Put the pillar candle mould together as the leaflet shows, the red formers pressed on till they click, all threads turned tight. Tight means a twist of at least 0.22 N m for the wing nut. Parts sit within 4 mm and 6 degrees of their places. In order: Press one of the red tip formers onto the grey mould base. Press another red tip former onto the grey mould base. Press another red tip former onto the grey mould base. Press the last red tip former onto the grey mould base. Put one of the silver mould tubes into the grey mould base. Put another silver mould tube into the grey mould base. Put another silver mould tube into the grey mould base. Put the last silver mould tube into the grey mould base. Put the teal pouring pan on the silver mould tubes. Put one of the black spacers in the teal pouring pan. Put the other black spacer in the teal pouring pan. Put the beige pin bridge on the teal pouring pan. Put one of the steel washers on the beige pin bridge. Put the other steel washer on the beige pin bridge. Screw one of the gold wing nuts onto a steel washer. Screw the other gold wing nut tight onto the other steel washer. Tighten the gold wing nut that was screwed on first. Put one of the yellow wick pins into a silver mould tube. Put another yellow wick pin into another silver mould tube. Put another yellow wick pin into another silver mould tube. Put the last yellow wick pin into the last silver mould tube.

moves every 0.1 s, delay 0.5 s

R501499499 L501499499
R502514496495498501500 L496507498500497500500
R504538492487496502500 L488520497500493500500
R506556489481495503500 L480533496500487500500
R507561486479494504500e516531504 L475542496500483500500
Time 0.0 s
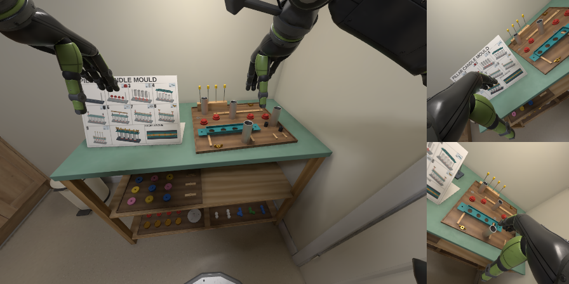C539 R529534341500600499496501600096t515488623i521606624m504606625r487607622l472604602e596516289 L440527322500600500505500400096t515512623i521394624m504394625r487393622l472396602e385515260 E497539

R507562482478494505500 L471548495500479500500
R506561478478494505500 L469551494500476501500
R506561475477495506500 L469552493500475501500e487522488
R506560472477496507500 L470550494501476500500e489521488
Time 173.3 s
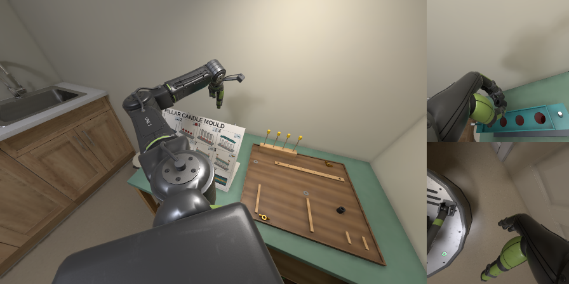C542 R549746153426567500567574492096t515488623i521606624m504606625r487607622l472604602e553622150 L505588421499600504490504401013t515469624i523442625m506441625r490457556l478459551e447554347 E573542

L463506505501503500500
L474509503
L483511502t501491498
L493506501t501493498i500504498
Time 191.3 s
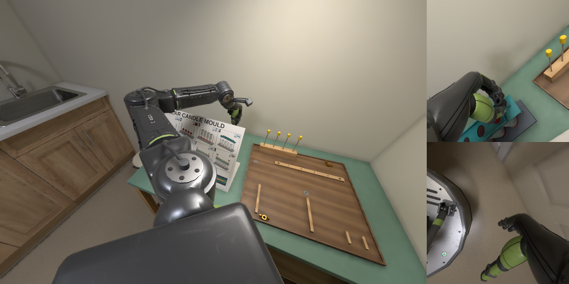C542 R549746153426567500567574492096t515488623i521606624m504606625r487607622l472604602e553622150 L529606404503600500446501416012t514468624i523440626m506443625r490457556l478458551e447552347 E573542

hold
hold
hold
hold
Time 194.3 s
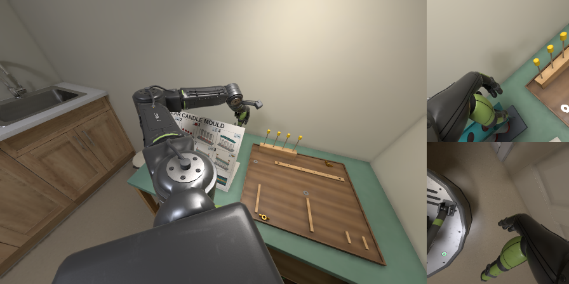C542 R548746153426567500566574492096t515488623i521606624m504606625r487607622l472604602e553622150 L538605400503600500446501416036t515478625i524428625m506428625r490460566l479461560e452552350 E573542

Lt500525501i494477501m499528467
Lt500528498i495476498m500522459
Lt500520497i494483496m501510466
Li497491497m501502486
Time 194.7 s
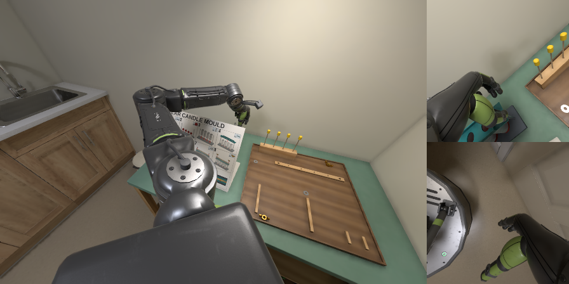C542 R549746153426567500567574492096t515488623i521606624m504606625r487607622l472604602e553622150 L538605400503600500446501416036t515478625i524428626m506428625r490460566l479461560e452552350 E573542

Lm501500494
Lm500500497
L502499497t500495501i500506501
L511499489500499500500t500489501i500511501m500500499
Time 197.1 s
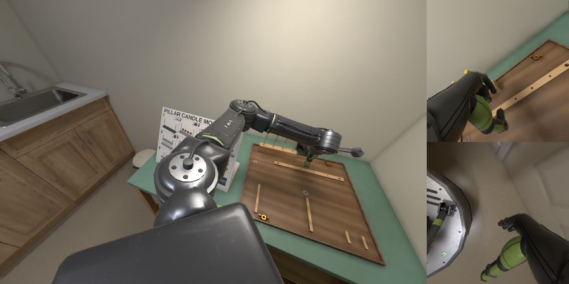C542 R548746153425567500566574492096t515488623i521606624m504606625r487607622l472604602e552622151 L609628357500600502462502408022t516479607i517428608m506456574r490460566l479461559e523562351 E573542

L500503501
hold
hold
hold
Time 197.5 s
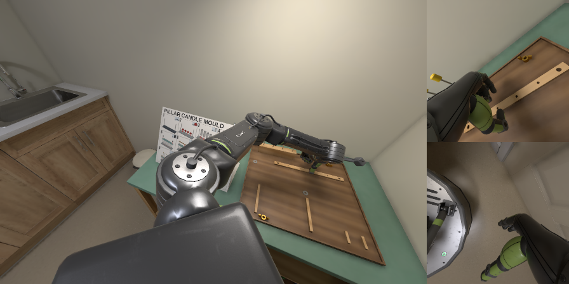C542 R548746153426567500566574492096t515488623i521606624m504606625r487607622l472604602e552622151 L619641358500600501464501407023t516479607i517427607m506456574r490460566l478461559e535570343 E573542

hold
L498499500
L498499501
hold
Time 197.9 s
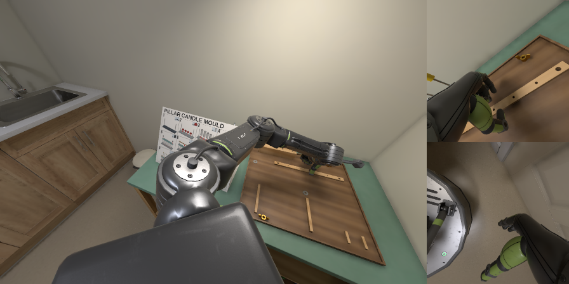C542 R548746153426567500566574492096t515488623i521606624m504606625r487607622l472604602e552622151 L620643358501600502463502407023t516479607i517427607m506456574r490460566l478461559e536571341 E573542

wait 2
L499502499
L499508500500499500500
L499513500
L499514500
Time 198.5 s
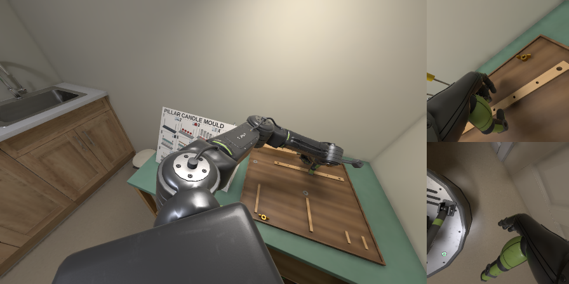C542 R548746153425567500566574492096t515488623i521606624m504606625r487607622l472604602e552622151 L619643359501600502463502407023t516479607i517427607m506456574r490460566l478461559e536571341 E573542

L499511500
L499508500
L499505499
L499502499
L499502499
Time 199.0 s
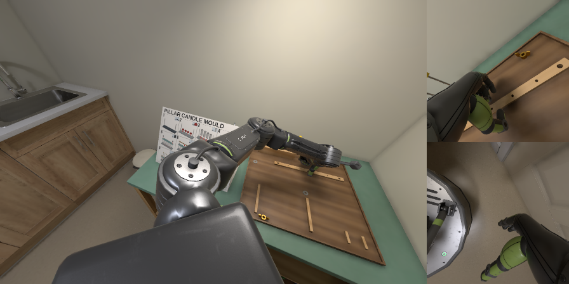C542 R548746153425567500566574492096t515488623i521606624m504606625r487607622l472604602e552622151 L619646359500600501464501407023t516479607i517427607m506456574r490460566l478461559e537573340 E573542

hold
Lt501501500
hold
Li499500501
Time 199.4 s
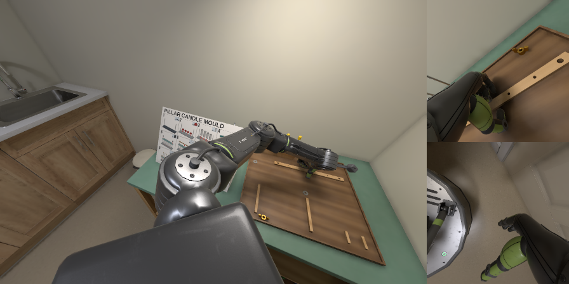C542 R548746154426567500566574492096t515488623i521606624m504606625r487607622l472604602e552622151 L619650359501600502464502407022t516479606i517427607m506456574r490460566l478461559e537575339 E573542

Lt501495500i500504501
hold
Li501505500
L498501499i500504501
Li500504501
Lt500503501i500504501
Li501505501
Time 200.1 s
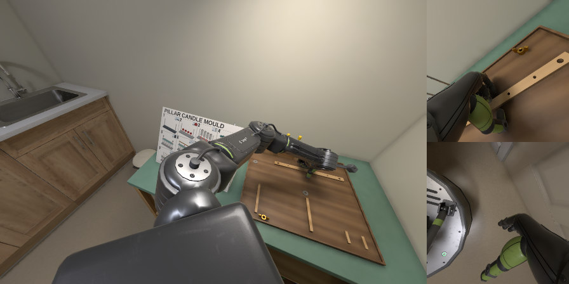C542 R548746154425567500566574492096t515488623i521606624m504606625r487607622l472604602e552622151 L619650359501600502464502407022t516479606i517428607m506456574r490460566l478461559e537576339 E573542

L499500499
Li501505500
Li500505500
Li500505500
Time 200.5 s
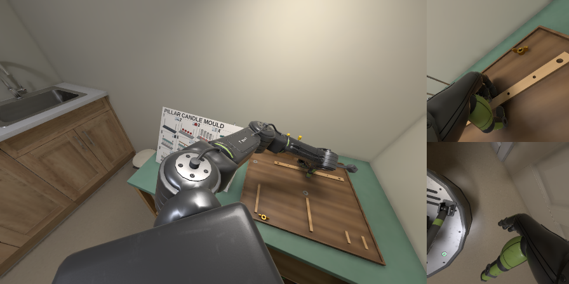C542 R548746154425567500566574492096t515488623i521606624m504606625r487607622l472604602e552622151 L619650359501600502464502407015t517474606i517433607m506456574r490460566l478461559e537575339 E573542

Li500505500
Li501505500
Li501505500
Lt500498500i500500499
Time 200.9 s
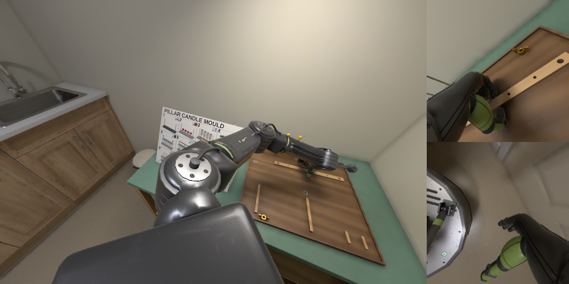C542 R548746154425567500566574492096t515488623i521606624m504606625r487607622l472604602e552622151 L619650359501600502464502407015t517477606i518438608m506456574r490460566l478461559e537575339 E573542

Lt500495499i500501499m500500498r500500499l500499499
Lt500493498i500503497m500500497r500500497l501500497
Li501505497m500500497l501499497
Lm500500497r500500497
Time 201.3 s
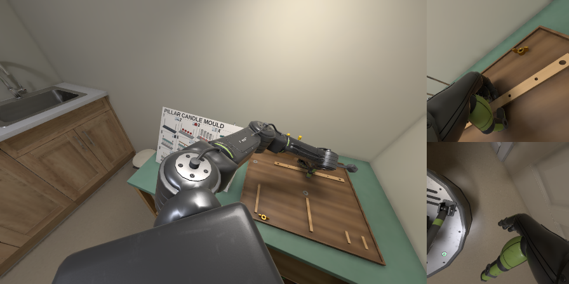C542 R548746154425567500566574492096t515488623i521606624m504606625r487607622l472604602e552622151 L619650359501600502464502407012t517477607i519444608m506456574r490460566l478461559e537575339 E573542

Lm500500497r500500497l501499498
Lm500500497l500500498
Lm500500497r500500497l500500498
hold
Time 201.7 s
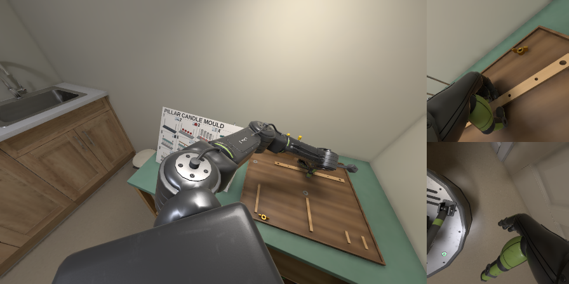C542 R548746154425567500566574492096t515488623i521606624m504606625r487607622l472604602e552622151 L619650359501600502464502407010t517474607i518443608m506456573r490460565l479461558e537575339 E573542

Lm500500497r500499497l500499498
hold
Lm500500497r500499498l500499498
hold
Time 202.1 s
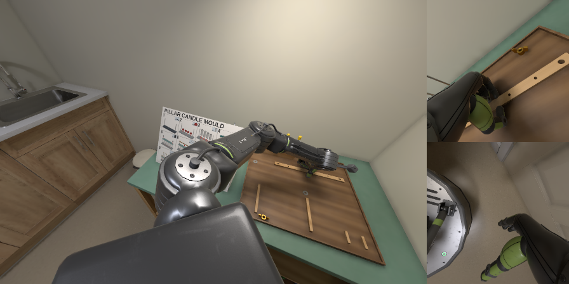C542 R548746154425567500566574492096t515488623i521606624m504606625r487607622l472604602e552622151 L619650359501600502464502407009t517473607i519442608m506456569r490460561l479460555e537575339 E573542

Lm500499498r499499499
hold
L499497500
L498493500r500499499l500499499
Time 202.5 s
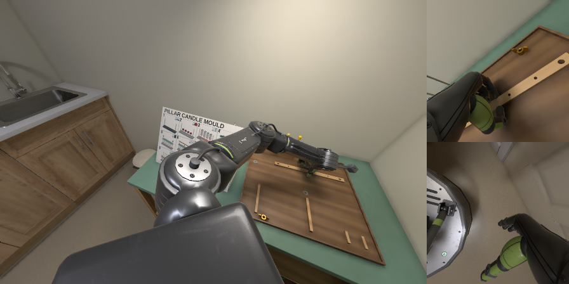C542 R548746154425567500566574492096t515488623i521606624m504606625r487607622l472604602e552622151 L619650359501600502464502407009t517473607i519442608m506456565r490459558l479459552e537575339 E573542

L498489500500499500500
L499488499
L499488499
L499487500
L499489500
L499494500
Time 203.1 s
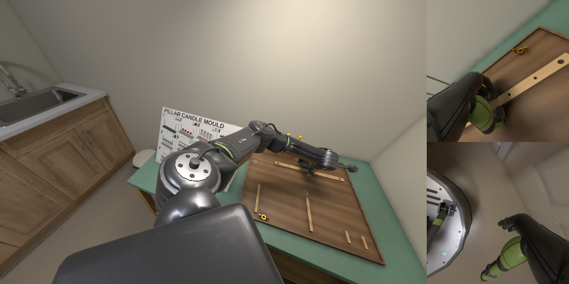C542 R548746154425567500566574492096t515488623i521606624m504606625r487607622l472604602e552622151 L619649359500600502464502407010t517473607i519442608m506455563r490458557l478458551e537575339 E573542

hold
hold
L490486501
L479473502
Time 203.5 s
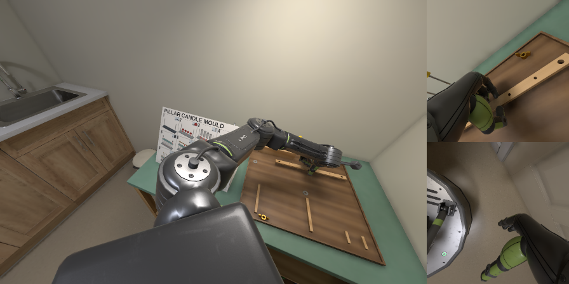C542 R548746154425567500566574492096t515488623i521606624m504606625r487607622l472604602e552622151 L619644359500600502465502406010t517473607i519442608m506455563r490457556l478458551e536573341 E573542

L468463503501501499500
L460461504e461478526
L455457505
L452457505
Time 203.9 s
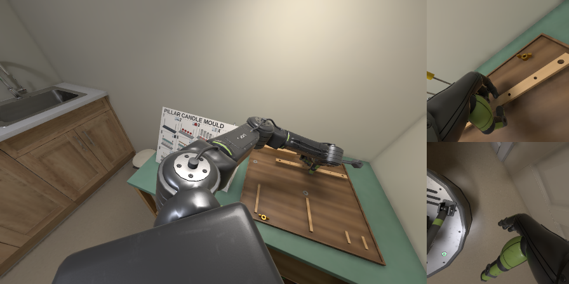C542 R548746153425567500566574492096t515488623i521606624m504606625r487607622l472604602e552622151 L619643359500600502465502406010t517473607i519442608m506455563r490457556l478458551e536572341 E573542

L450458507
L448460510500501501500
L446464515
L445469520
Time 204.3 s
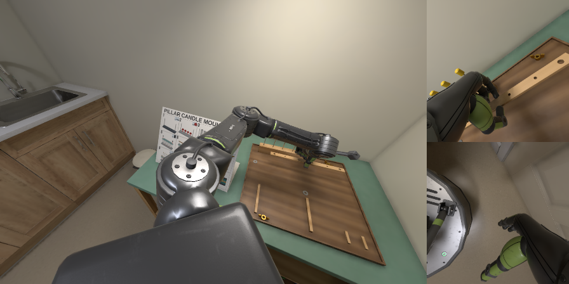C542 R548746153425567500566574492096t515488623i521606624m504606625r487607622l472604602e552622150 L607630360501600503464503407010t517473607i519442608m506455563r490457556l478458551e523565350 E573542

L444475525500501500500
L445480529
L447486533
L448491536
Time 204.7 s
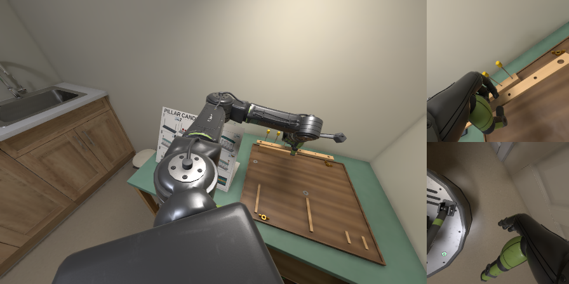C542 R548746153425567500566574492096t515488623i521606624m504606625r487607622l472604602e552622150 L587613363501600502464503407010t517473607i519442608m506455563r490457556l478458551e502558358 E573542

L449495538
L450496539500501500500e456499483
L450497540e462501483
L450497540500501500500e467502482
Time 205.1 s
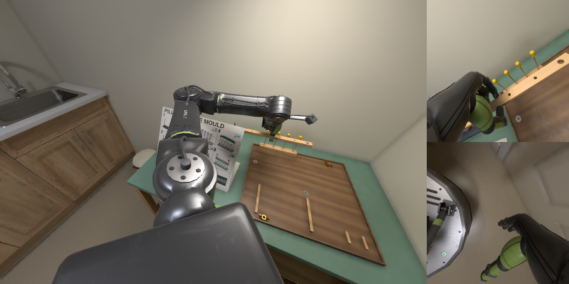C542 R548746153426567500566574492096t515488623i521606624m504606625r487607622l472604602e553622150 L564602374502600502463503407010t517473607i519442608m506455563r490457556l478458551e477554358 E573542

L451497539
L452498539
L453498537
L457499535500501500500
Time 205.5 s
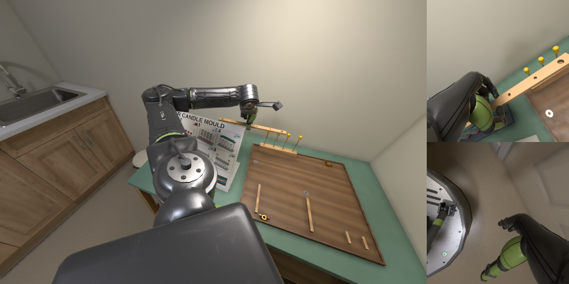C542 R548746153426567500566574492096t515488623i521606624m504606625r487607622l472604602e553622150 L542600390502600502462502407010t517473607i519442608m506455563r490457556l478458551e456552352 E573542

L463500530e493504495
L469502525
L477505519
L485507512
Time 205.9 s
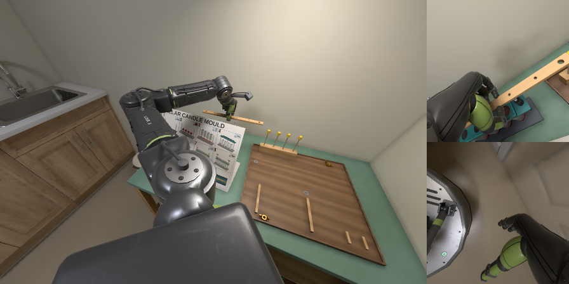C542 R549746153426567500567574492096t515488623i521606624m504606625r487607622l472604602e553622150 L521599408502600502461502408010t517473607i519442608m506455563r490457556l478458551e444552345 E573542

L493505505
L498501501501500500500
hold
hold
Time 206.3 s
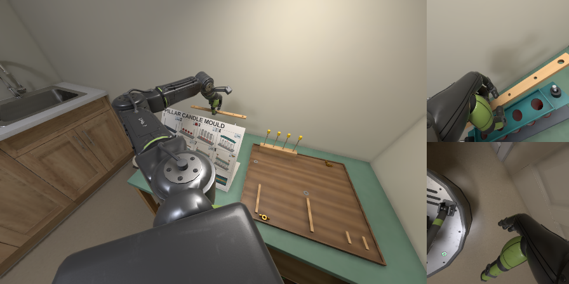C542 R549746153426567500567574492096t515488623i521606624m504606625r487607622l472604602e553622150 L504600421502600501461502408010t517473607i519442608m506455563r490457556l478458551e441553342 E573542

hold
hold
L502499499
L503499498
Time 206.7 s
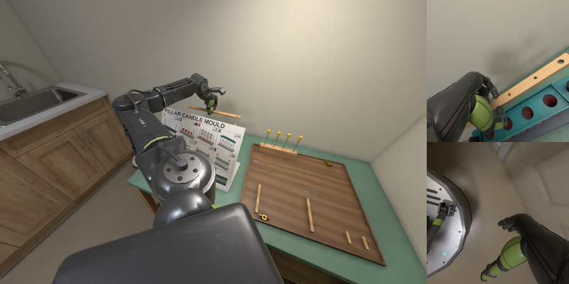C542 R549746153426567500567574492096t515488623i521606624m504606625r487607622l472604602e553622150 L499603425502600502461502408010t517473607i519442608m506455563r490457556l478458551e441553342 E573542

hold
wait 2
L497499493500500501500
L494500487501500503500
L493502486
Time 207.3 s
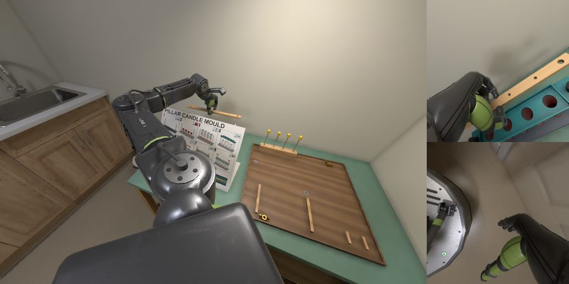C542 R549746153426567500567574492096t515488623i521606624m504606625r487607622l472604602e553622150 L500603425502600502461503408010t517473607i519442608m506455563r490457556l478458551e441553342 E573542

L495503489
L497503493
L498502496
L500501497
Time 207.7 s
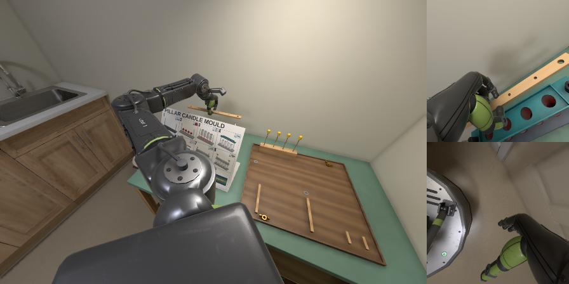C542 R549746153426567500567574492096t515488623i521606624m504606625r487607622l472604602e553622150 L499603423501600502461502408010t517473607i519442608m506455563r490457556l478458551e440553342 E573542

hold
L501499499
hold
hold
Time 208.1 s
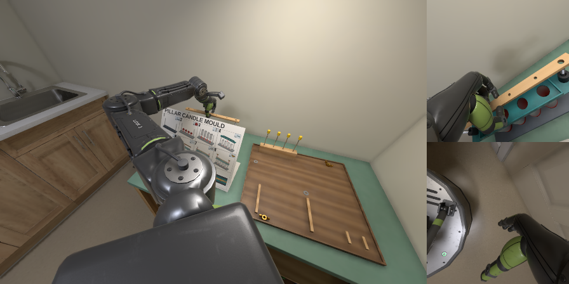C542 R549746153426567500567574492096t515488623i521606624m504606625r487607622l472604602e553622150 L497604419499600503461503408010t517473607i519442608m506455563r490457556l478458551e437553339 E573542

hold
L500500499500500501500
L500503499
L501506499
L501504499
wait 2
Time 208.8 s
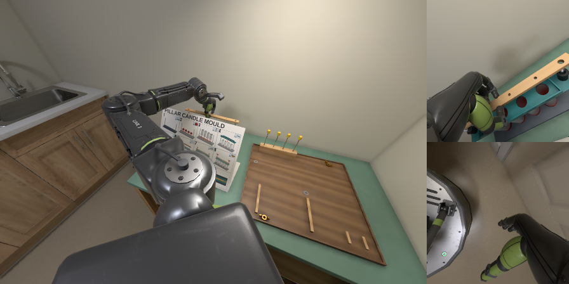C542 R549746153426567500567574492096t515488623i521606624m504606625r487607622l472604602e553622150 L497605419499600503461502408010t517473607i519442608m506455563r490457556l478458551e436553338 E573542

hold
L501500500
L501502500
L501503500
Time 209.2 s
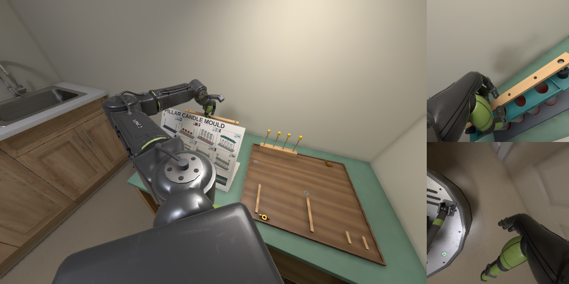C542 R549746153426567500567574492096t515488623i521606624m504606625r487607622l472604602e553622150 L497607419498600503461502408010t517473607i519442608m506455563r490457556l478458551e436553339 E573542

L500503499500500499500
L500502499
hold
hold
hold
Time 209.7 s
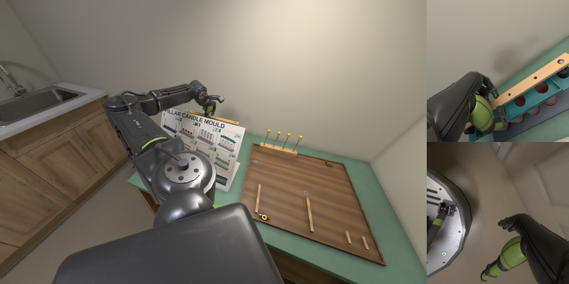C542 R549746153426567500567574492096t515488623i521606624m504606625r487607622l472604602e553622150 L497608419498600503461502408010t517473607i519442608m506455563r490457556l478458551e437553339 E573542

L501502499500500499500
L501504499499500498500
L500505499
L501505499
L501506499
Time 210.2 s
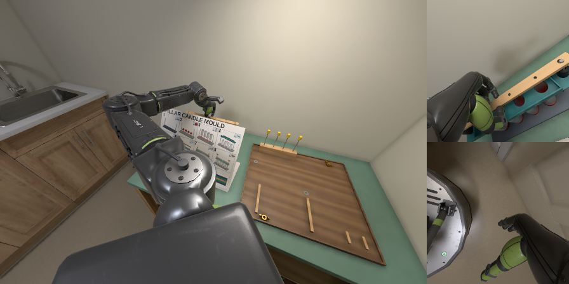C542 R549746153426567500567574492096t515488623i521606624m504606625r487607622l472604602e553622150 L497609419499600503461502408010t517473607i519442608m506455563r490457556l478458551e436553339 E573542

L501507499
hold
L500501499
L500499499
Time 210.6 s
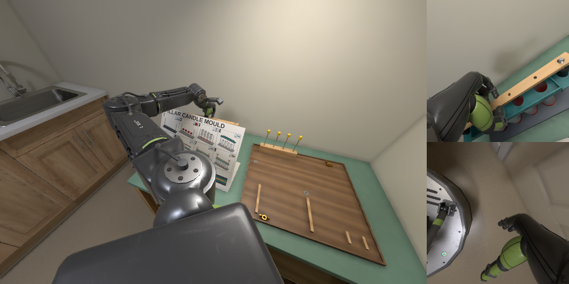C542 R549746153426567500567574492096t515488623i521606624m504606625r487607622l472604602e553622150 L497611419501600502461502408010t517473607i519442608m506455563r490457556l478458551e436553339 E573542

hold
Lt499499499i501505497
Li500502499
Lt500501500i500499500
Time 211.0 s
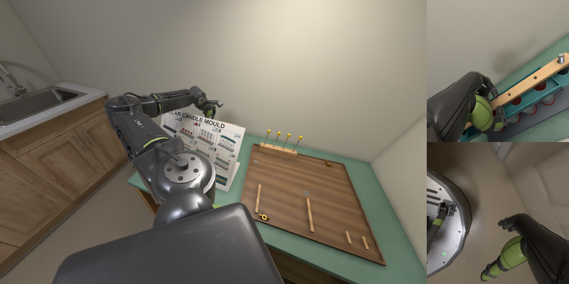C542 R549746153426567500567574492096t515488623i521606624m504606625r487607622l472604602e553622150 L497614419501600502460502408010t517473607i519442608m506455563r490457556l478458551e437553339 E573542

Lt500503500i500497500
Lt500506501i500495500
Lt498510501i498485499m500501505r500500503l500502503
Lt499504500i498488500m500501506r500501504l500501503
L501499499t500499499i499493500m500500506r500502507l501502505
Lt501496499m500500506r500501504l501501502
Lm500500505r500499503l500500502
L502497499r500500502l500500502
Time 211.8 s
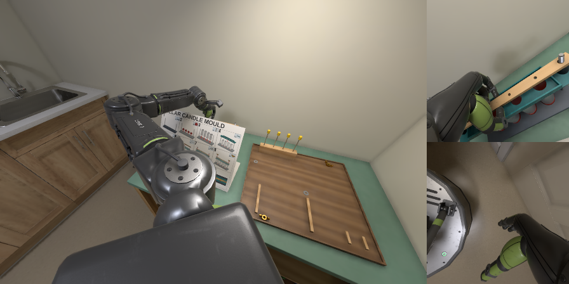C542 R549746153426567500567574492096t515488623i521606624m504606625r487607622l472604602e553622150 L497614419501600502461502408015t517477607i519439608m506455563r490457556l478458551e437553339 E573542

L509488496500501500500m500500502r500500502e501502501
L519479493500502500500l500500502e504501503
L533477489501503500500r500500502e509499508
L545481485500505500500r500501501e515498513
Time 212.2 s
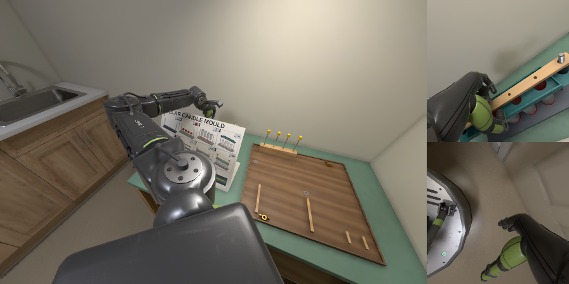C542 R549746153426567500567574492096t515488623i521606624m504606625r487607622l472604602e553622150 L497614419501600502461502408023t516479607i517428608m506456570r490459562l478460555e437553339 E573542

L554485482500507500500r500501501l501500501e521499516
L557487481500508500500e525500518
L558488478500508500500l501501501
L557490474500509500500
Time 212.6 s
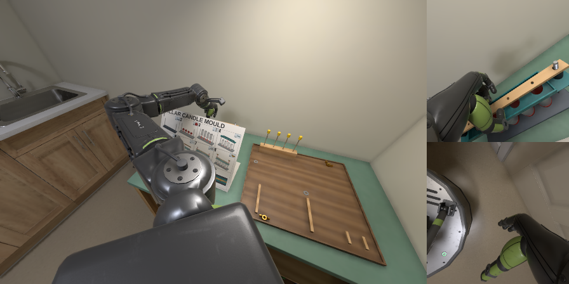C542 R549746153426567500567574492096t515488623i521606624m504606625r487607622l472604602e554622150 L500610417502600502459502409021t517478607i517428608m506456574r490459564l478460558e437554339 E573542

L555492470500509500500
L554493468501509500500
L553495465501509500500
L551497463500510500500
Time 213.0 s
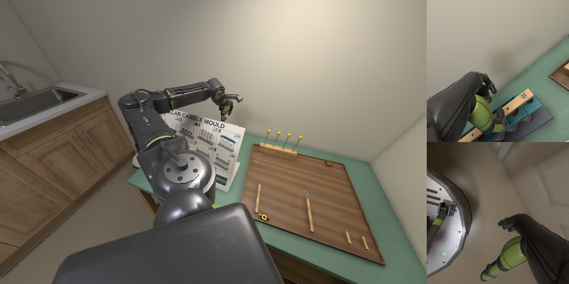C542 R549746153426567500567574492096t515488623i521606624m504606625r487607622l472604602e553622150 L522603411502600502451503413021t517478607i517428608m506456574r490460566l479460559e445553346 E573542

L549499460500510500500
L547501459500510499500
L545507457500510500500
L542512456500510500500
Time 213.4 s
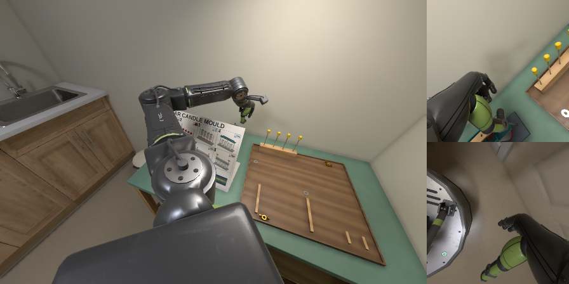C542 R549746153426567500567574492096t515488623i521606624m504606625r487607622l472604602e553622150 L546600399502600502440503420021t517478607i517428608m506456574r490460566l479461559e458553353 E573542

L539517455500510499500e535503505
L536522455500509499500e535502503
L533528455500509499500
L529533456500509500500
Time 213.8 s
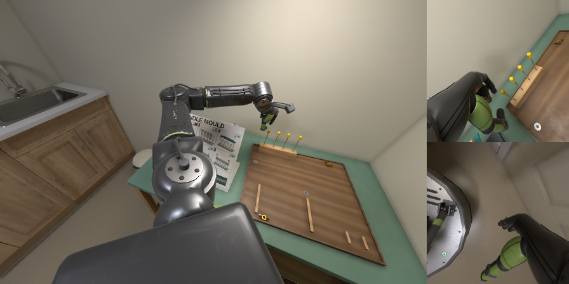C542 R548746153426567500566574492096t515488623i521606624m504606625r487607622l472604602e553622150 L567600382502600502429503430021t517478607i517428608m506456574r490460566l479461559e472553357 E573542

L525536457500509500500
L523537458500508499500
L520537461500507499500
L517536464500506499500
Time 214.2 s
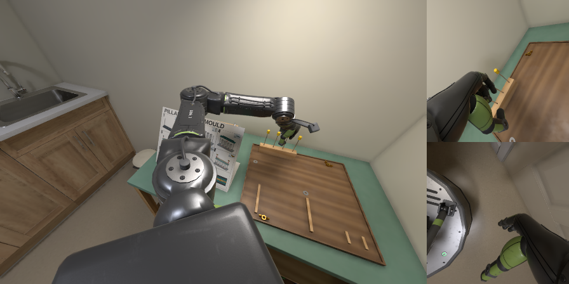C542 R548746153426567500566574492096t515488623i521606624m504606625r487607622l472604602e552622151 L584608364502600502420503441021t517478607i517428608m506456574r490460566l479461559e487555359 E573542

L515531469500505499500e526513492
L512527475500504499500
L509522483501503499500
L504519488
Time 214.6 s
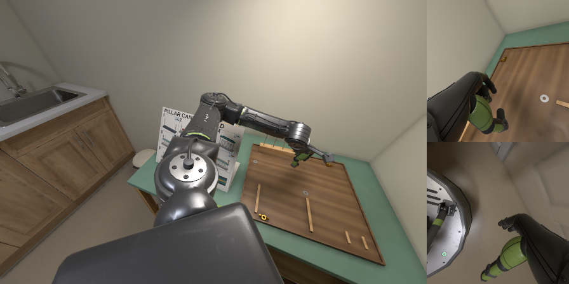C542 R548746153425567500566574492096t515488623i521606624m504606625r487607622l472604602e552622151 L596623345503600501412503452021t517478607i517428608m506456574r490460566l479461559e502560358 E573542

L502510494500501500500
L500503498
hold
hold
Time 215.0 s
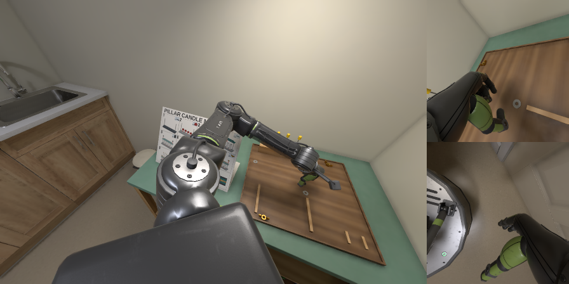C542 R548746154426567500566574492096t515488623i521606624m504606625r487607622l472604602e552622151 L603637332503600501409503459021t517478607i517428608m506456574r490460566l479461559e513566355 E573542

hold
hold
L498498500
L498498501
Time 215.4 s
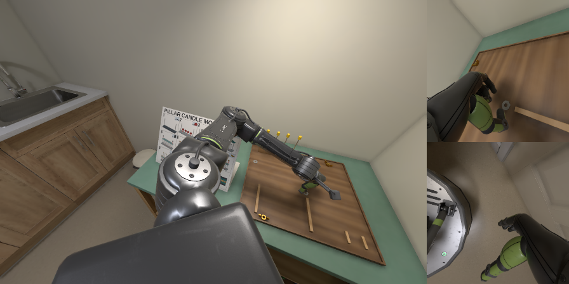C542 R548746153426567500566574492096t515488623i521606624m504606625r487607622l472604602e552622150 L604643329503600501408503461021t517478607i517428608m506456574r490460566l479461559e516569353 E573542

hold
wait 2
L499502499
L498509498
L497514497500499500500
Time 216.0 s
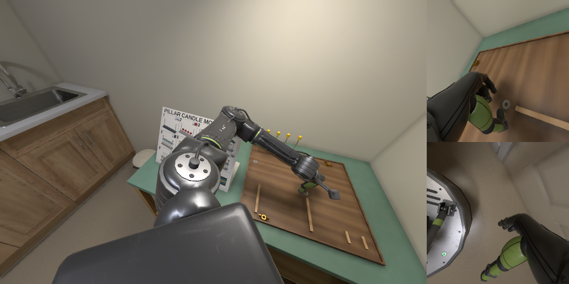C542 R548746153425567500566574492096t515488623i521606624m504606625r487607622l472604602e552622151 L604643329503600501408503461021t517478607i517428608m506456574r490460566l479461559e515569353 E573542

L498515498
L499512499
L499509499
L499505499
L500502500
